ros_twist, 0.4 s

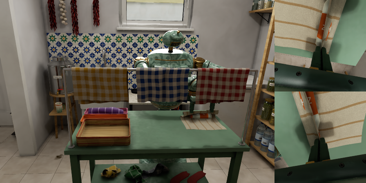R 424 100 69, 0 0 -100, 100 -1 0, 2. L 420 245 71, -1 0 -100, -100 0 1, 2. Base. Camera 1637 -348 596, -95 5 -30, 5 100 2

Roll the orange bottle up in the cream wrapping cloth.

right_twist: {linear: {x: 0.044, y: 0.002, z: -0.015}, angular: {x: 0.00, y: 0.00, z: 0.00}}
right_gripper: {position: 0.003}
left_twist: {linear: {x: 0.042, y: 0.000, z: -0.014}, angular: {x: 0.00, y: 0.00, z: 0.00}}
left_gripper: {position: 0.003}
cmd_vel: {linear: {x: 0.000, y: 0.000}, angular: {z: 0.000}}
